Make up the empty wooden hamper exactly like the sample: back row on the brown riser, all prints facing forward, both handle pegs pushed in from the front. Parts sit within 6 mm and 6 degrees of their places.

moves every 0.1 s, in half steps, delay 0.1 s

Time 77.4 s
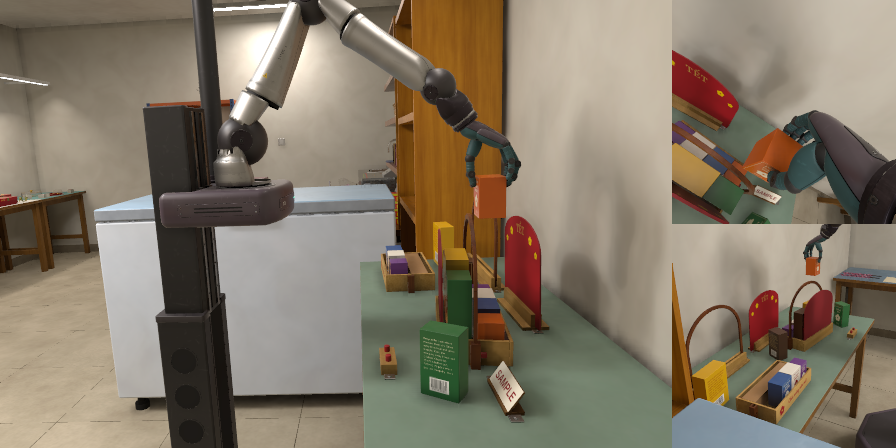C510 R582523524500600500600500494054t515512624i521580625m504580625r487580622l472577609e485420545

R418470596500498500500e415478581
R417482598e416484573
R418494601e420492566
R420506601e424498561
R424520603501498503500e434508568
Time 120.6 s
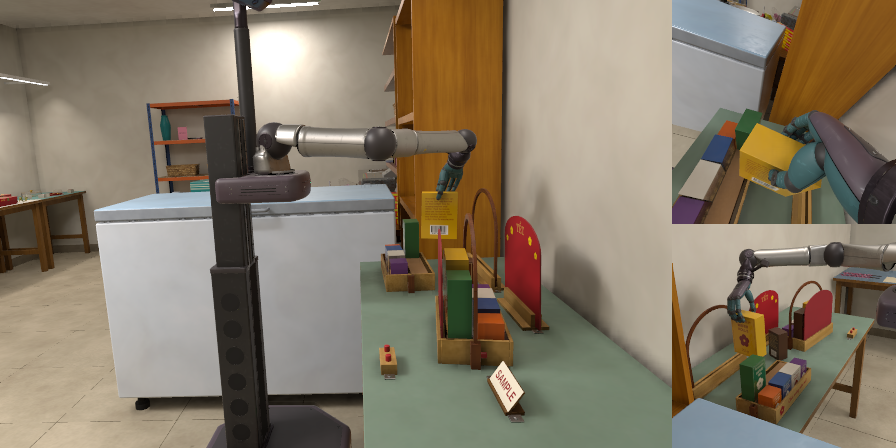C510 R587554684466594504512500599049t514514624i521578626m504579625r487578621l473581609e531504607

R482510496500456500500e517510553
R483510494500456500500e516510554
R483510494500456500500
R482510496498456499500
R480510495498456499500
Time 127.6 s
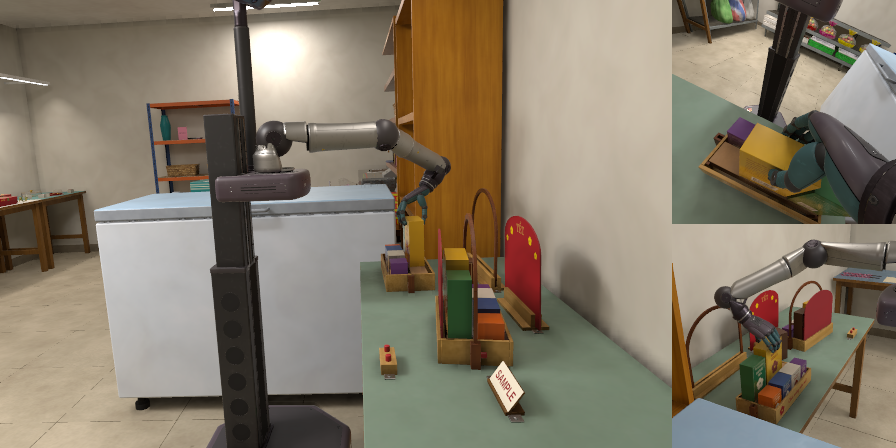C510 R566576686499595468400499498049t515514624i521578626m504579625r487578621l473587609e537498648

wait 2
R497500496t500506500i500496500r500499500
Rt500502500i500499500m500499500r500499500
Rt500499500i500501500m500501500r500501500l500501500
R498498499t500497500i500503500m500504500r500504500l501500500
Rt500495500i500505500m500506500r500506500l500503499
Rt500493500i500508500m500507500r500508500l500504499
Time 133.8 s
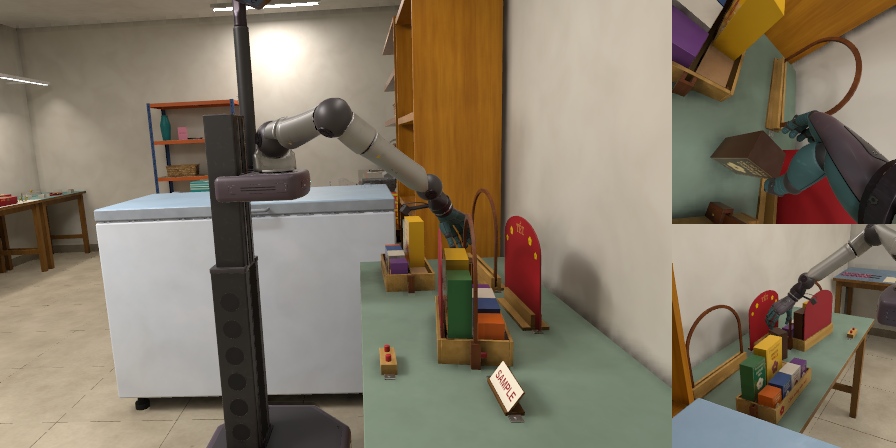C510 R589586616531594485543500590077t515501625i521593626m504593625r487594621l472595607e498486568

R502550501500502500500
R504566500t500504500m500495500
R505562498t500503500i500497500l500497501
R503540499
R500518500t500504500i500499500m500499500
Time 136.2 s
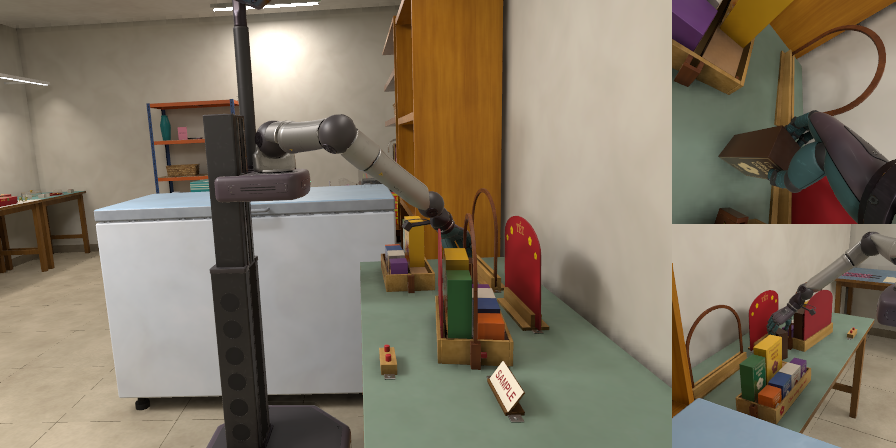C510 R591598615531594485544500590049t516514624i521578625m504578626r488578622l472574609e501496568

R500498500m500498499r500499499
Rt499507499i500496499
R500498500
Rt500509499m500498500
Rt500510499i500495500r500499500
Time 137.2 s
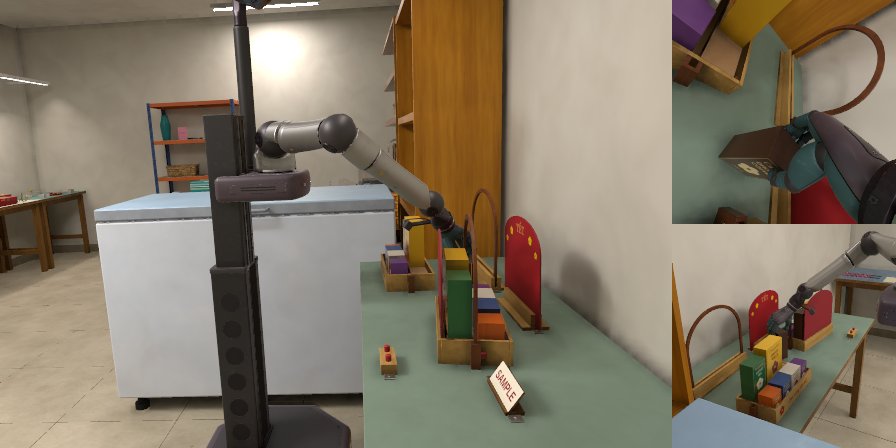C510 R591596615531594485545500589049t516514624i521578626m504578626r488578621l472574609e501493568

R486418524499526502500t499507500m500498500
R479420539499536502500
R473426547500542500500
R469436551500544500500t500509499i500496500m500498499
R468444553498546499500
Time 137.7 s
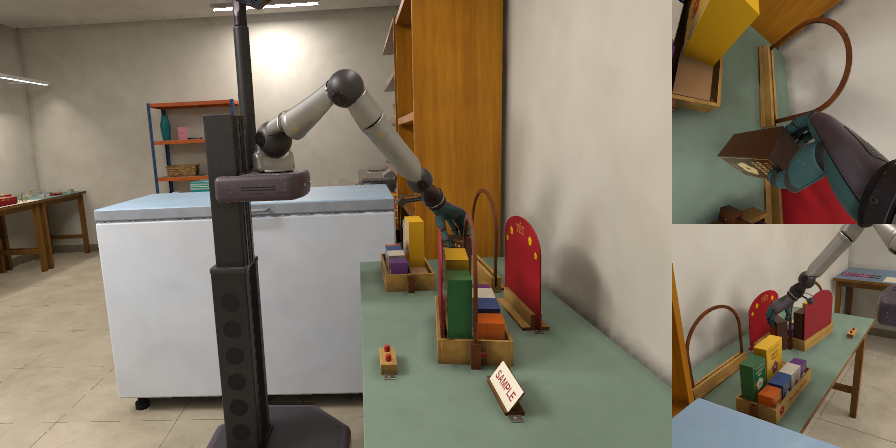C510 R586579623525594477567500574050t515513625i521578625m504578626r488578621l472574609e509460587

R467456555498546499500
R465466559498546499500
R463478562498546499500
R463488564498546499500
R462498566499546502500
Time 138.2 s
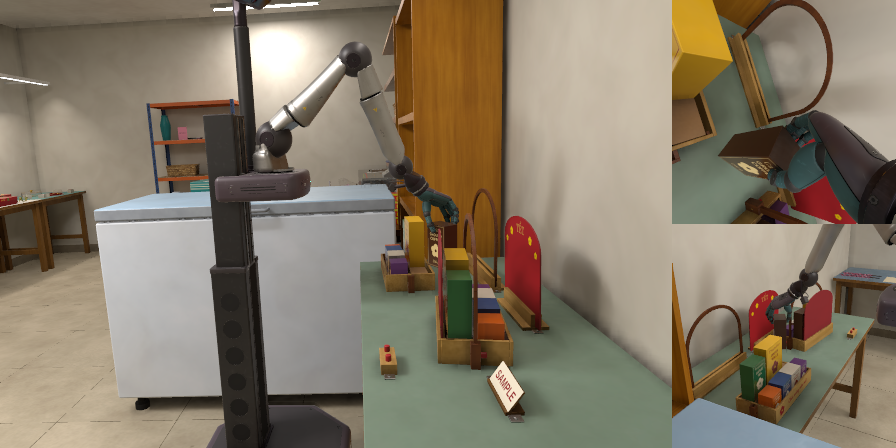C510 R579573636516594470589500545050t516514624i521579626m504579625r488578621l472574609e516441627

R459506567499546502500
R458514569497546501500
R455522570497544501500
R455528570497542501500
R457534566499538502500
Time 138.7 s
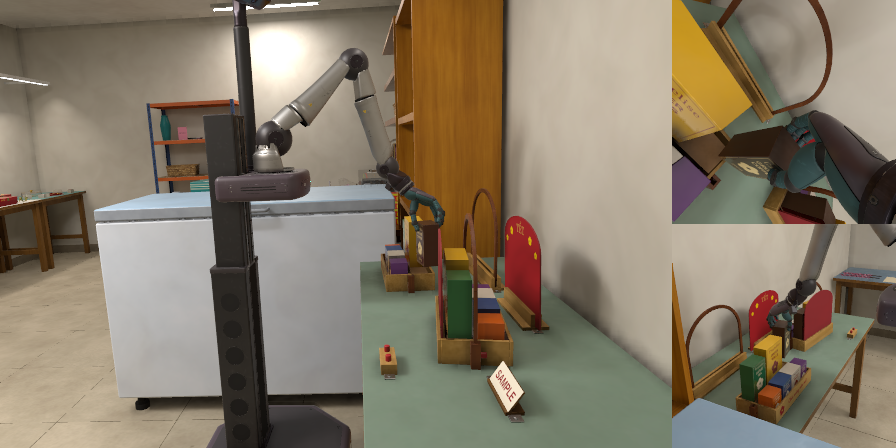C510 R569576651504594466599500511050t516514624i521579626m504579625r488578621l472574609e514442661

R466530552500528500500
R480518528500516500500
hold
R496500498
hold
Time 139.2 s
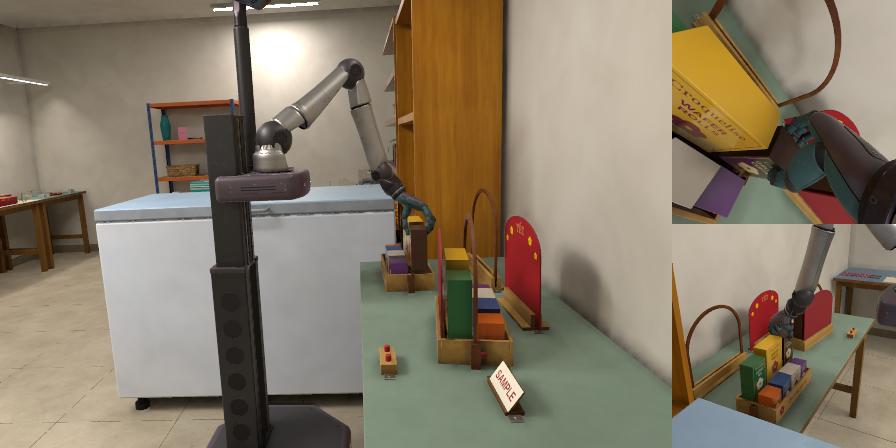C510 R565580658499594466600500498050t516514624i521579626m504579625r488578621l472574609e512446673

hold
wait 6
R497498496
hold
hold
hold
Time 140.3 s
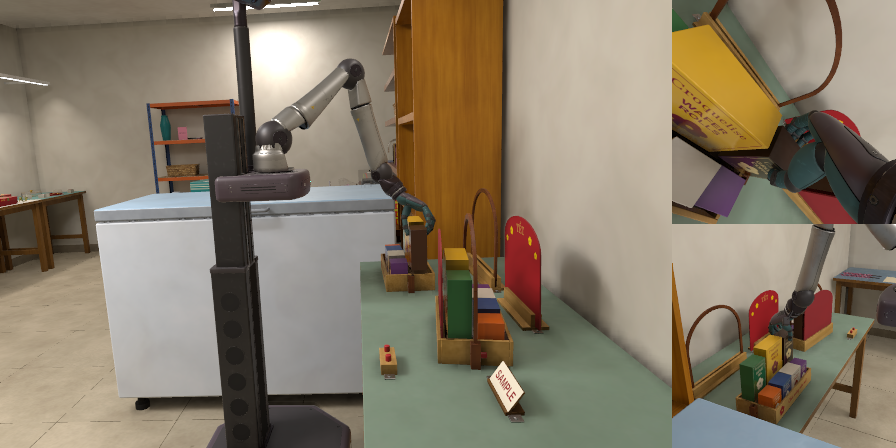C510 R565580658499594466600500498050t516514624i521579626m504579625r488578621l472574609e512446673

R499498511498498499500
R500500522497494501500
R499506521
R497510510
R497514501
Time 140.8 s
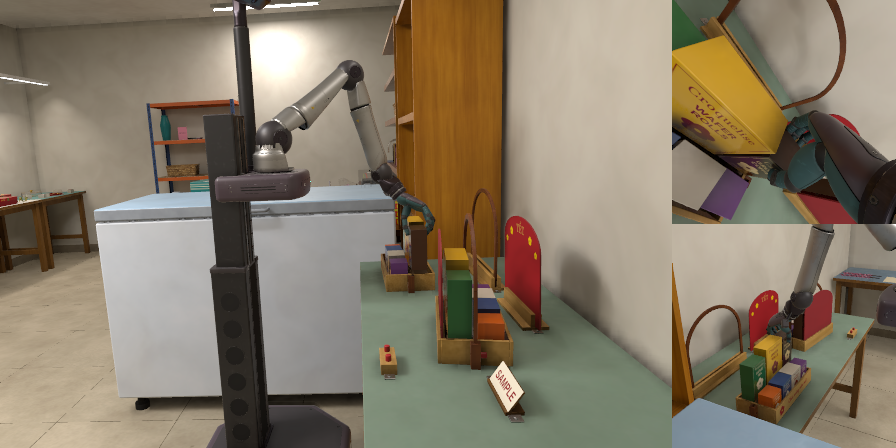C510 R565581661500593464600501501050t516514624i521579626m504579625r488578621l472574609e512447675

R498514499
R498510499
hold
hold
Rt498508499i500494499
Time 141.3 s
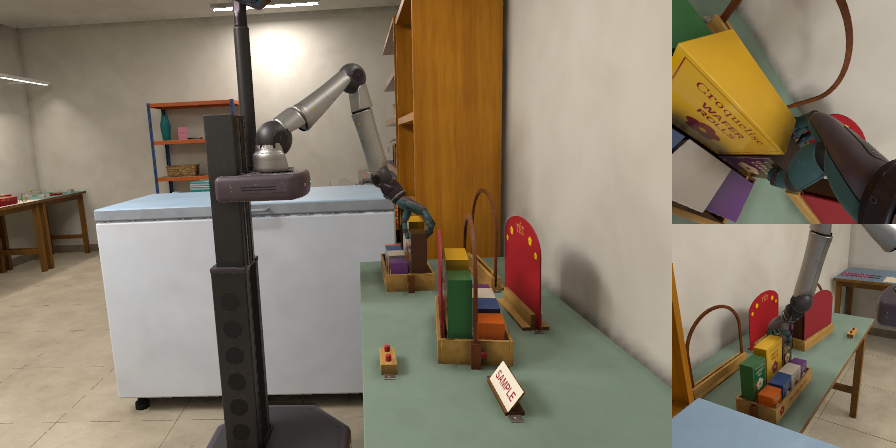C510 R565584662500593464600501501050t516514624i521579626m504579625r488578621l472574609e513449675

hold
R497498496t499506500i500496500
Rt500502500i500499500m500499500
Rt501499500i500502500m500501500r500501500l500501500
Rt501497500i500504500m500504500r500504500l500504500
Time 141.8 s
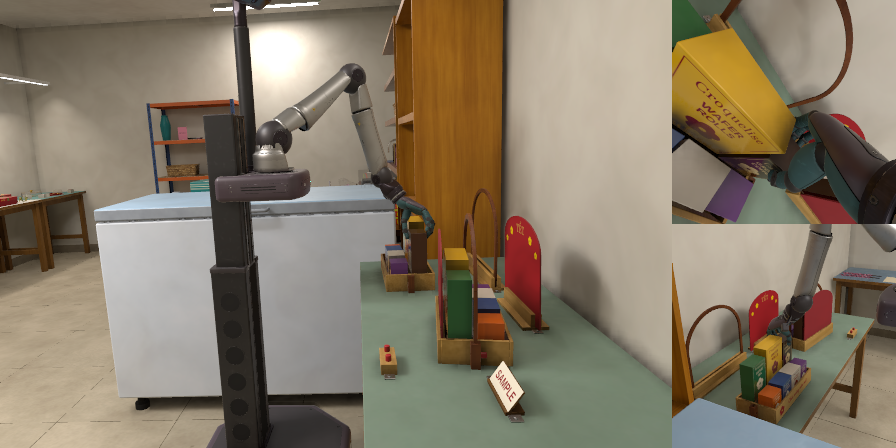C510 R565584661500593464600501501052t515512625i521579626m504579625r488578621l472574609e513449675

Rt501496500i500506500m500506500r500506500l500506500
Rt500494500i500507500m500507500r500508500l501512500
Rt499496500
hold
hold
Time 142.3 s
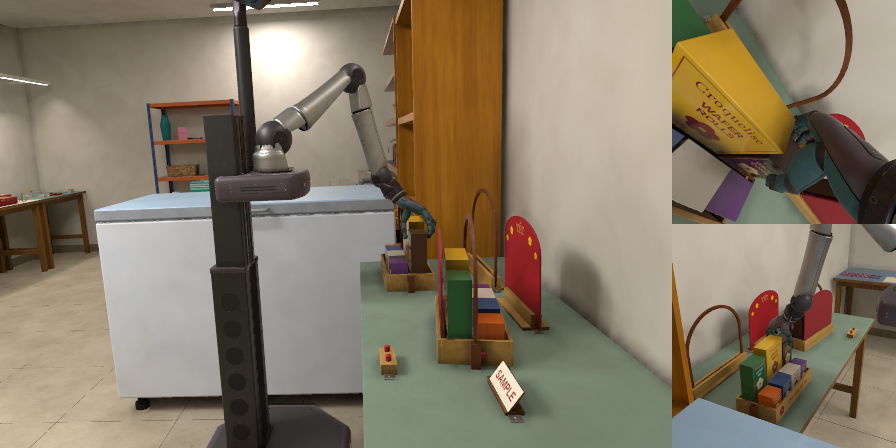C510 R565584661500593464600501501065t515506625i521587625m504587625r488587621l473587609e513449675

hold
R498464499501500498500
R499428497500500496500
R502406492501500485500
R502414487500500478500
R502444487501500480500
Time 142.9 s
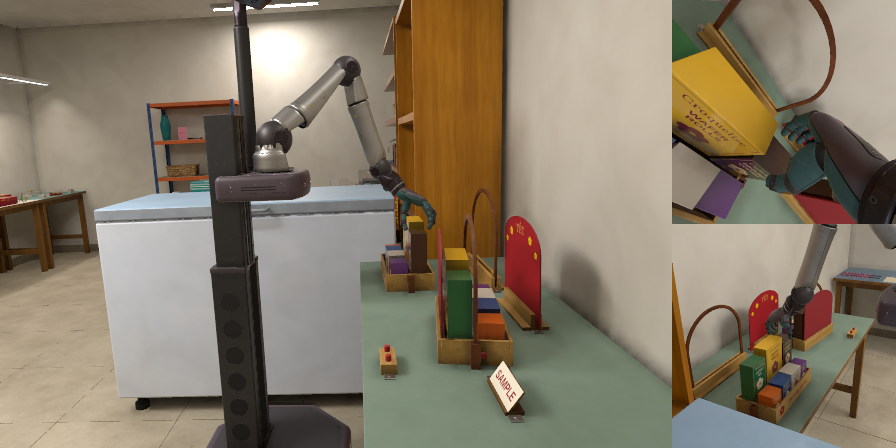C510 R566572661505593464600495501066t515506625i521587625m504587625r488587621l473587609e506439673

R502474492
hold
hold
hold
hold
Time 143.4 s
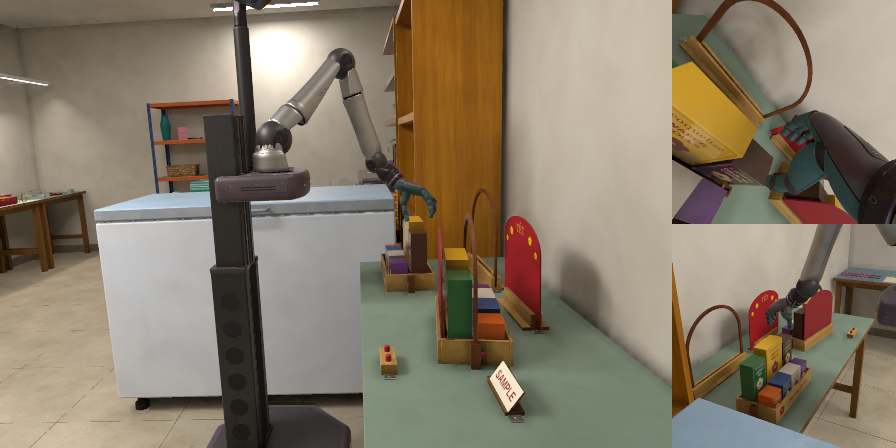C510 R566567660511593465599489501066t515506625i521587625m504587625r488587621l473587609e505437672

Rt500498500i500503500m500501500r500499500
Rt500493501i501508501m501506501r500484496l500495501
Rt500486500i502515500m502513501r501461479l503473498
Rt500485499i502514499m502516500r502456456l506452476
Rt500489498i502509498m502513499r502473452l505460457
Rr501491468l502481458
hold
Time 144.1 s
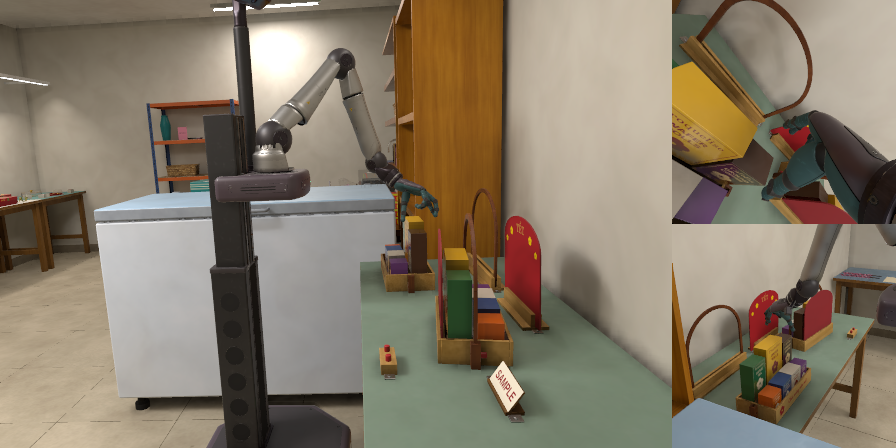C510 R566567660511593465599489501096t515489623i524604625m506605626r489540573l479537577e505437672

Rm500501500r501500496l500503492
R500494496501500498500t500505502i500495501m500494500l501501495
R514470476499502484500t500517502i500489501m500488500
R529442454497502470500t500516501i500490500m500489500
R544426432494502462500t500510500m500489500
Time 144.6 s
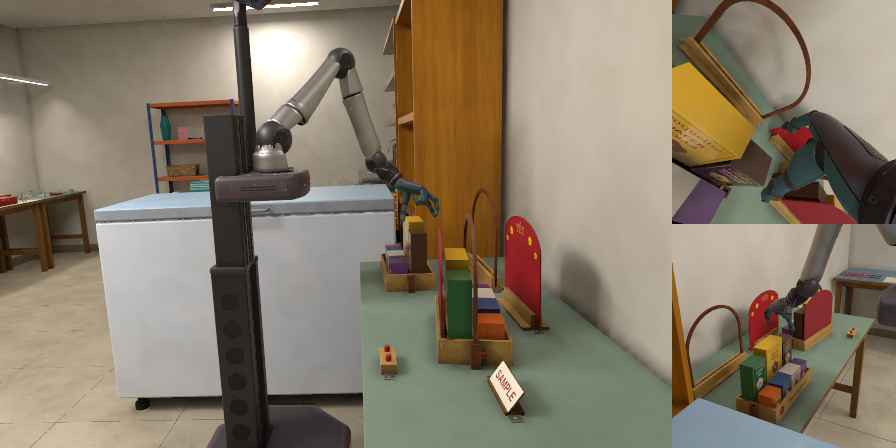C510 R568564658516592464599483500084t514497625i524594627m507597625r490540566l479539560e504436670

R553424421492504465500i500494499m500488500
R566434414489504481500t500500499i500490500m500488500
R573446409487506500500t500501498i500489500m500488500
R577460404485504513500t500507499i500490500m500488500
R581472401485504517500t500508500i500489500m500488500
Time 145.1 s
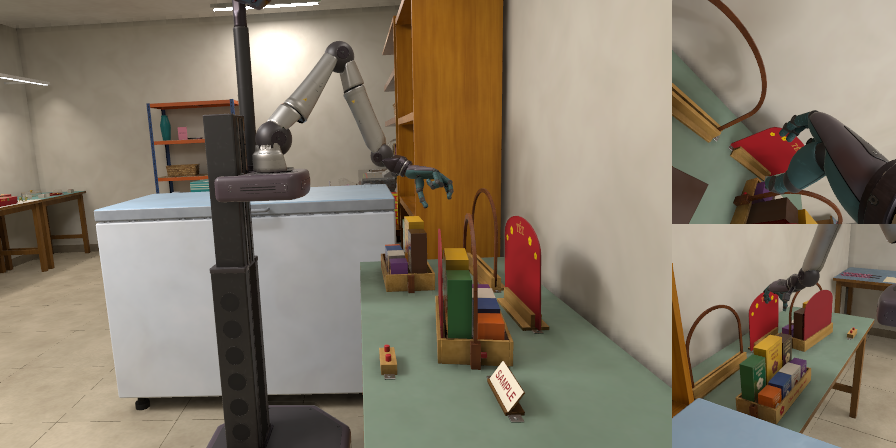C510 R583549639528586456595469499060t515505625i524581626m507580626r491540566l479539560e504433663

R582484399486504520500t500510500i500488500m500494500
R581492401490504522500t500511500i500494500m500495500
R568498415493504519500t500510500i500496500
R554500428495502515500t500503500m500499500
R545504439496502513500t501503499i500496499m500496499r500500499l500500499
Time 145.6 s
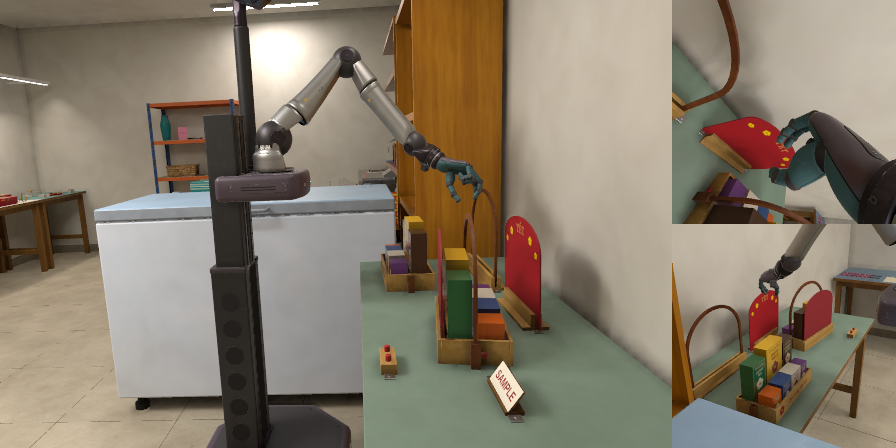C510 R600547618513585448599484498034t515520625i524569626m507569626r491540566l479539560e512441665

R543504443495500511500t500502500i500499500m500499500r499500500l500501500e534598581
R544504450496500509500t501507499i500497499m500497499r500500499l500500499e534618585
R545502453497500507500t500502500i500501500m500501500r500500501l500500501e536614559
R541502451497500510500t500503500e537596524
R544508441497502510500
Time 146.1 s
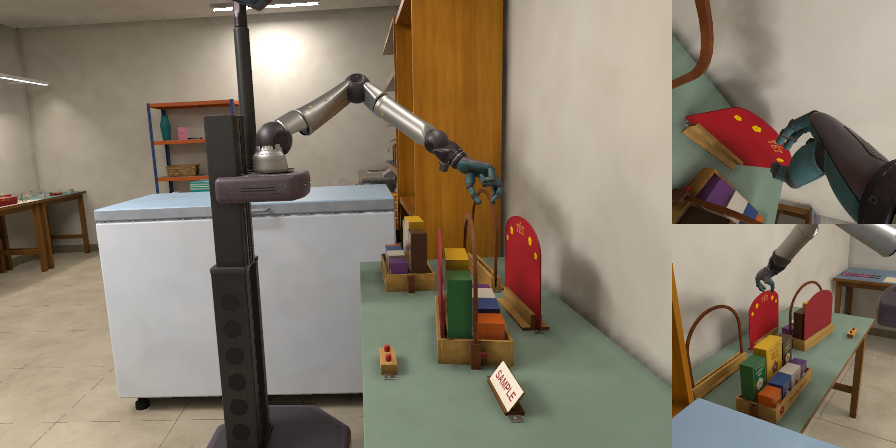C510 R611548606505584446600493498027t516524624i524567625m507567625r490540566l479539560e520464679

R556516425497502507500
R563524415496502505500
R562526417495500502500
R547522434
R525512461
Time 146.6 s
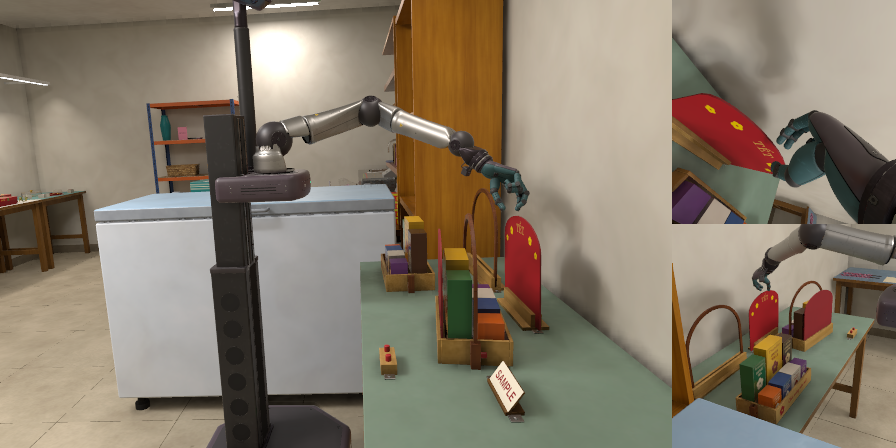C510 R624553589500582443600499497027t515526624i524568625m507568625r490540566l479539560e531481667

hold
hold
hold
hold
hold
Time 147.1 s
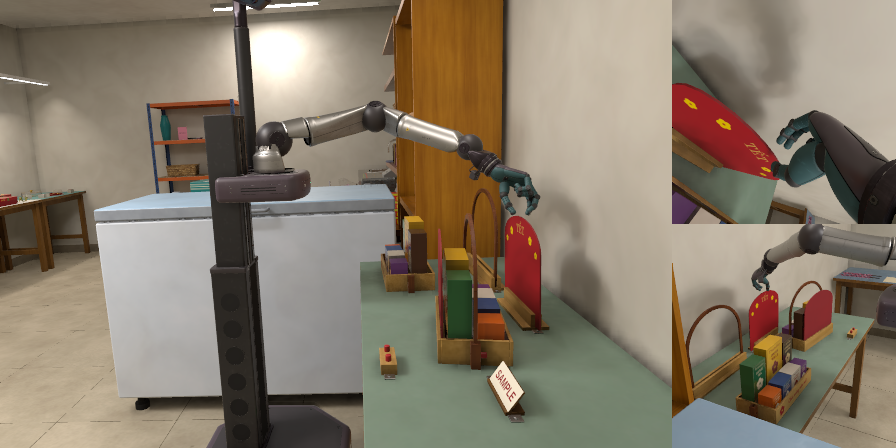C510 R626554586500582443600498498027t515526624i524568625m507568625r490540566l479539560e532482665

hold
R497520492t500505500i500495500m500495500
R497542488
R497558483i500495500e512544484
R497554483t500503499i500498499r500500499l500500499e510540485
R497536488t499499500i500499500e508532488
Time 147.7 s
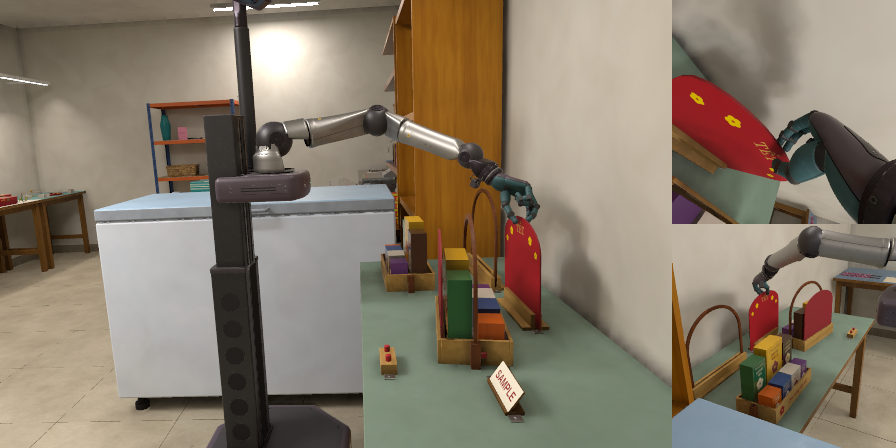C510 R626563584500582443600498498017t516531624i524562625m507563625r490540566l479539560e533488663

R496516494t500503499i500498499m500498499e503514495
Rt500506499i499497500m500497499r500500497l501500497e501506498
Rt500503500i500497500m500496500r500500501l501500500
Rt500502501i500498501m500497501l500500501
Rt500501501i501497501m500497501
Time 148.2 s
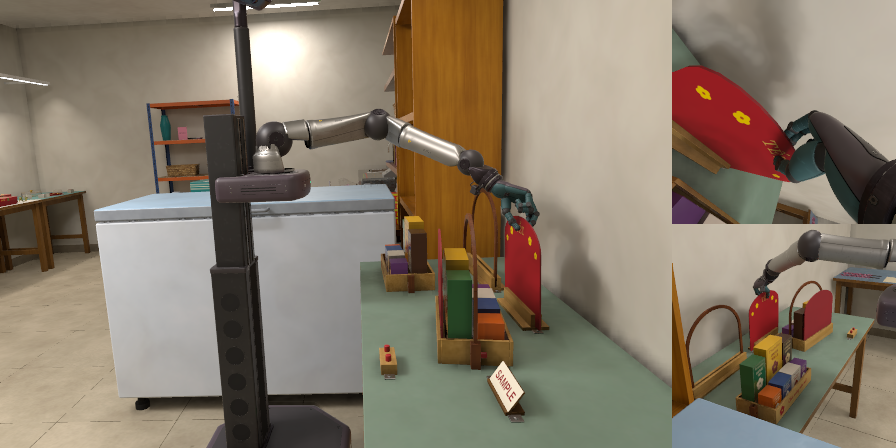C510 R626565583500582443600498498010t515534624i524559625m507559625r490540566l479539559e533489662

Rt500503500i500496500m500496500
Rt500504500i500494500m500495500
Rt500504500i500494500m500495500
Rt500504500i500495500m500495500
Rt500502499i499498499m500499499r500500499
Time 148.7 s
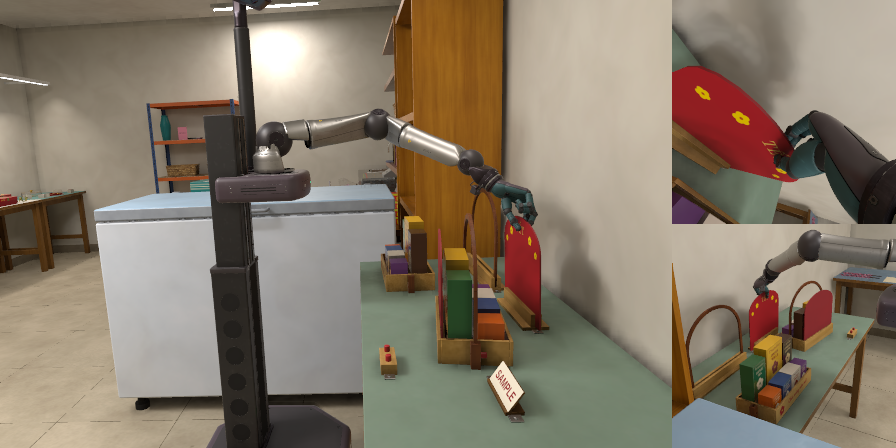C510 R626565583500582443600498498001t515537625i524553626m507553626r490540566l479539560e533489662

Rt500507497i499497498m499498498r500500497l500500498
Ri499498498l501500497
Rt501508498i499496499m500497499r500500497
Rr500500497l501501497
Rr500500497
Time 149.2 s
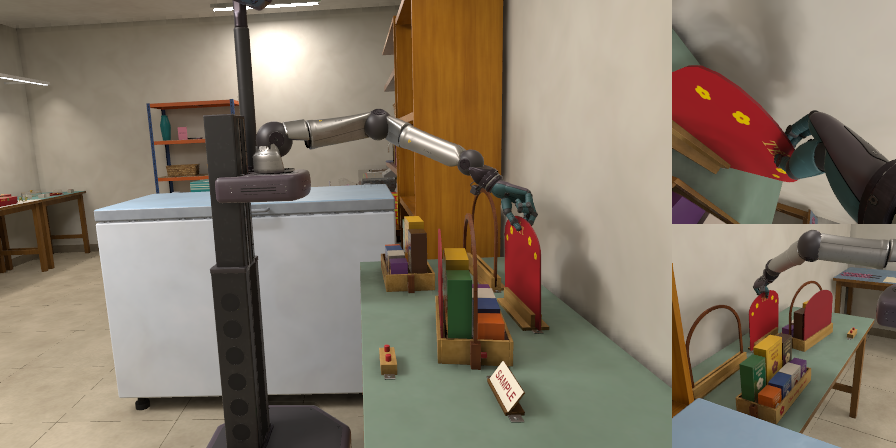C510 R626565583500582443600498498000t515538624i524553626m507554625r491540562l479539556e533489662

Ri499495498r500500497l500500498
Rr500500497l500500498
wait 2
R498490499r499501499l500501499
R498478499
R498462499
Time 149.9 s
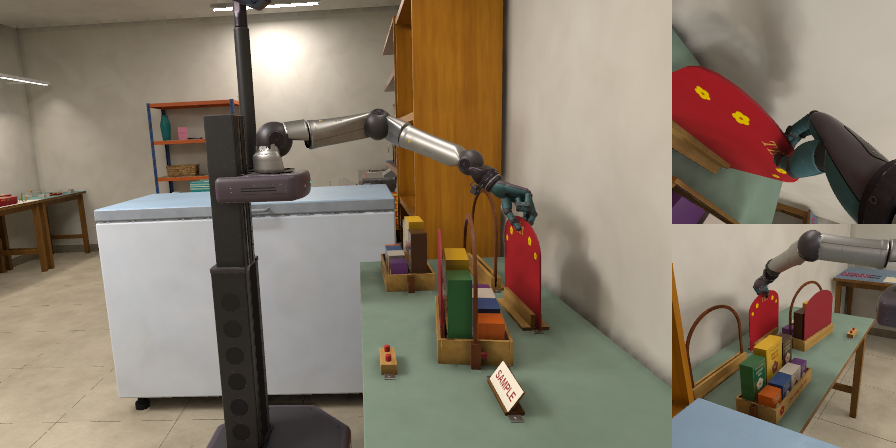C510 R626564583500582443600498498000t516538624i524553626m507553625r490540558l479540553e533488662

R496448500r500502499
R493436510
R489430519497500501500
R484428534
R477430547
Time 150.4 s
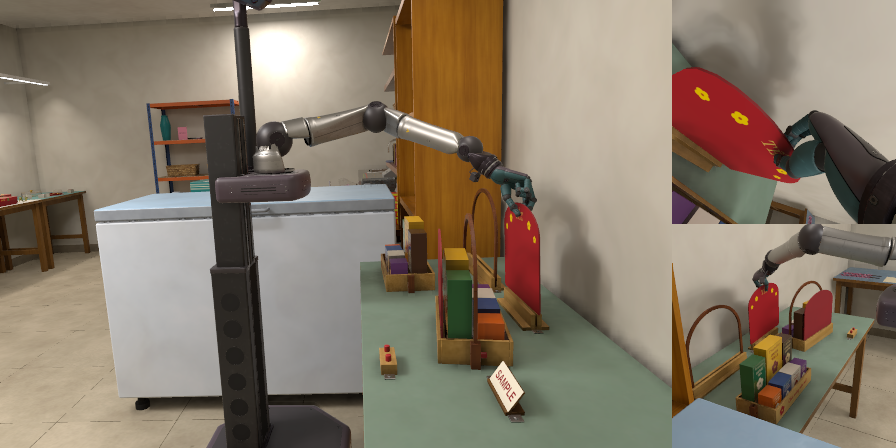C510 R625552585500581442600498498000t516538624i524553626m507553625r490542557l478541553e531480667

R472436562
R466448575497500501500
R460464592e454490587
R456478605496500500500e444502597
R453490613496500500500e439512599
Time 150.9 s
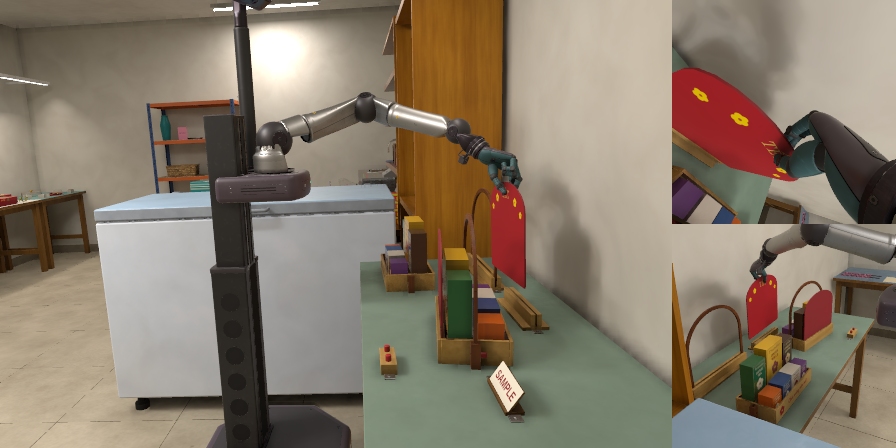C510 R618540602500581441600498498000t516538624i524553626m507553625r490542557l478541553e521474684

R451496616495498502500e436522596
R451500616e431530593
R450504618496498503500
R448504617497500501500
R450502618496500500500
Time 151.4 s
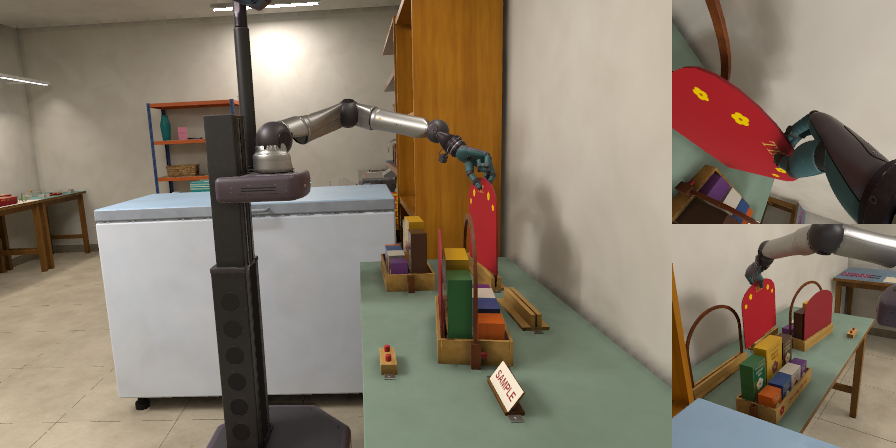C510 R608540629500578438600499500000t516538624i524553626m507554625r490542557l478541553e504479705

R451500616496500500500e418550569
R450502618495500502500e417556562
R450504618e417552553
R451502616497498501500e418548545
R453502613497498501500
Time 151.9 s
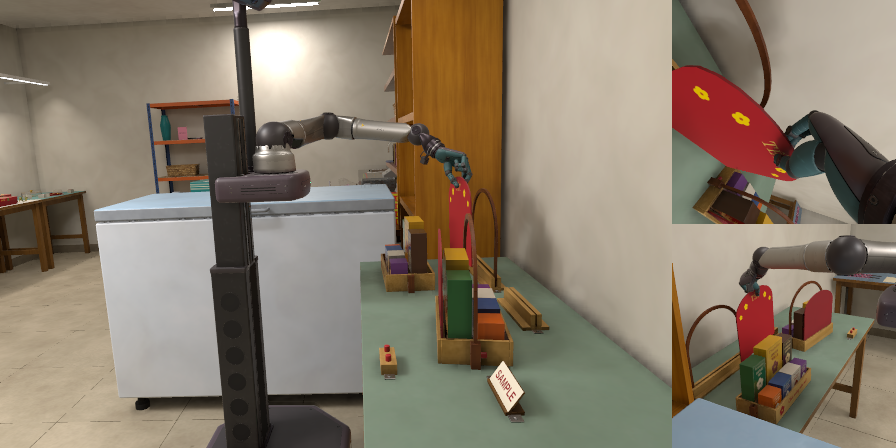C510 R597541656500576435600499500000t516538624i524553626m507554625r490542557l478541553e485490719

R453502606
R458502597497500501500
R464500585497500501500
R470500568497500501500e463528513
R476500555
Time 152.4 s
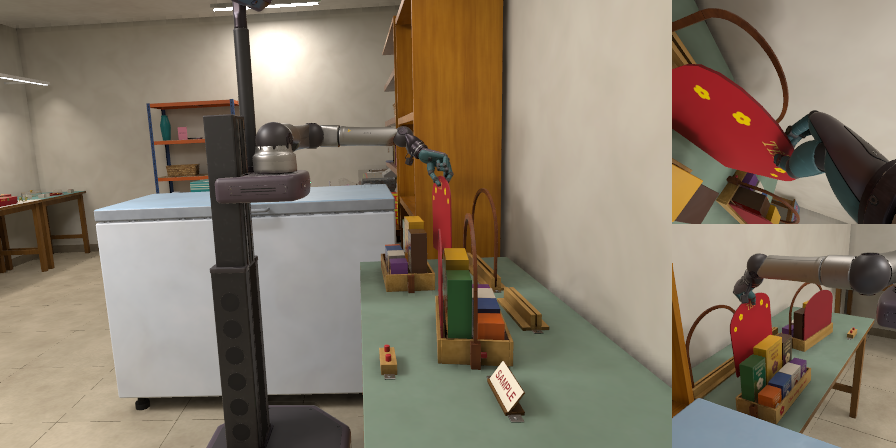C510 R588542679501575434600500501000t516538624i524553626m507554625r490542557l478541553e471497724

R481500540
R487498527
R492498512
hold
hold
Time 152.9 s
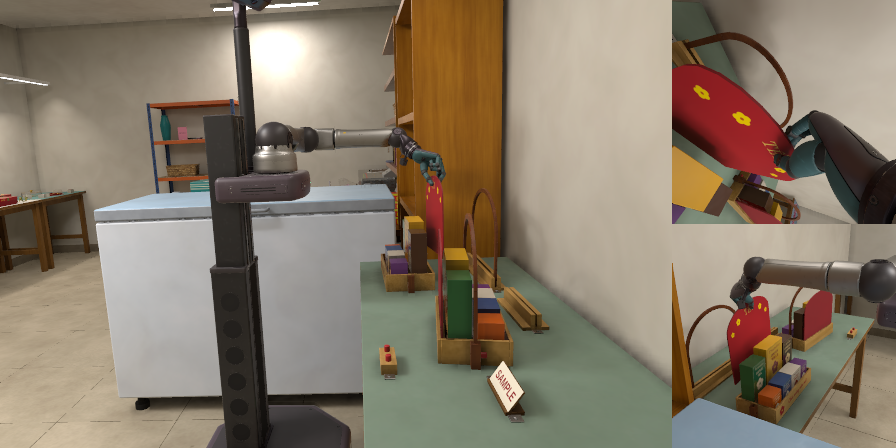C510 R585542687501575433600500501000t516538624i524553626m507554625r490542557l478541553e468498725

hold
hold
R492500498498500499500
R487502498t500508497i499497499m499496498
R481506498497502501500
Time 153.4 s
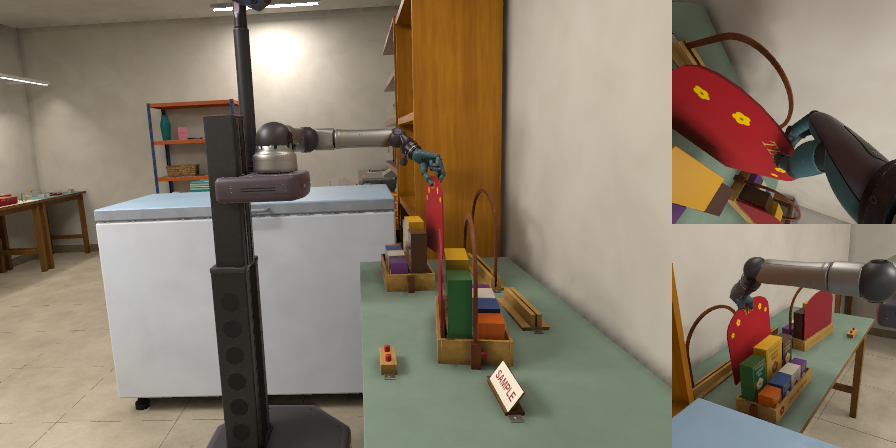C510 R584542687501574433600500501000t516538624i524553626m507554625r490542557l478541553e467499725

R478508496497502501500
R475510497496502500500
R474510499
R474510499496502498500
R475510497497504501500
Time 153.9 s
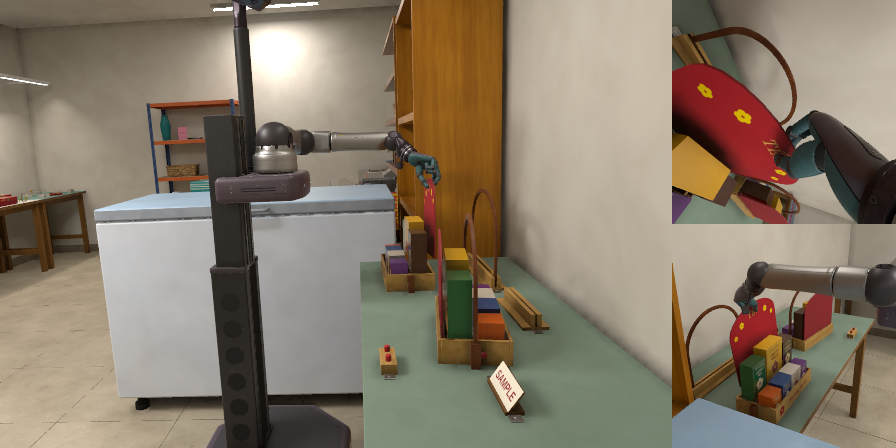C510 R579544687500572431600500500000t515539624i524554626m506553625r490542557l478541553e463502726

R479510497
R484508497497502501500
R489504499
Re496510500
hold
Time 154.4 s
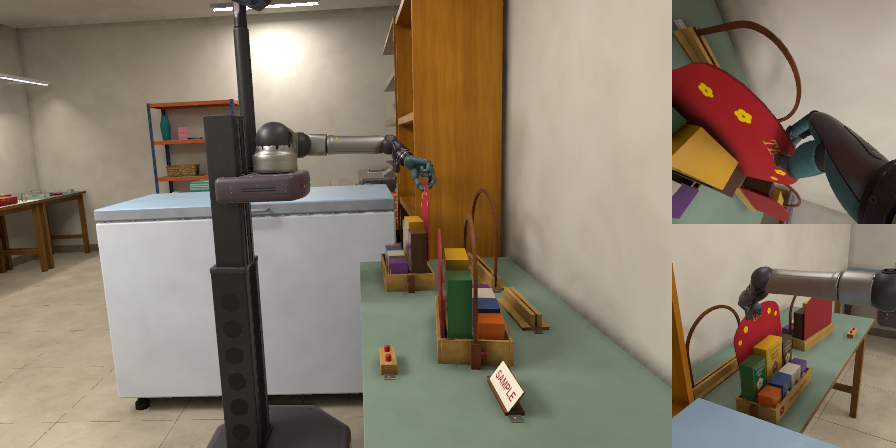C510 R576547686498571430600500498000t515539624i524554626m506553625r490542557l478541553e461504726

hold
hold
R497496496501498498500
R497496496503496499500
hold
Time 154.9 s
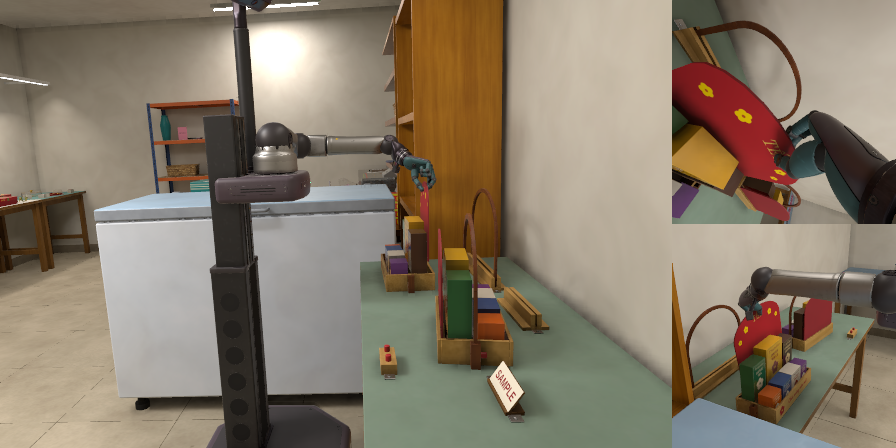C510 R576547686499571430600500498000t515539624i524554626m506553625r490542557l478541553e460504726

R499496497502496501500
R498498499502496501500
R497496496503496499500
R497496496503494499500
hold
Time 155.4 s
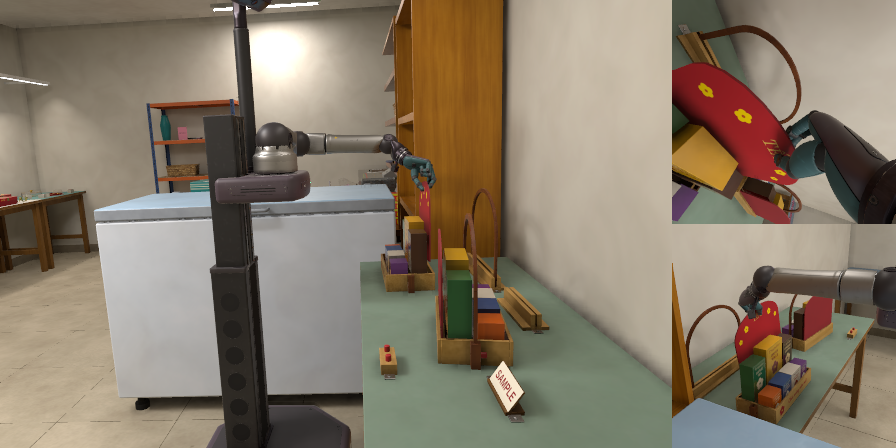C510 R576546686501573431600500502000t515539624i524554626m506553625r490542557l478541553e459501726

hold
hold
hold
hold
hold
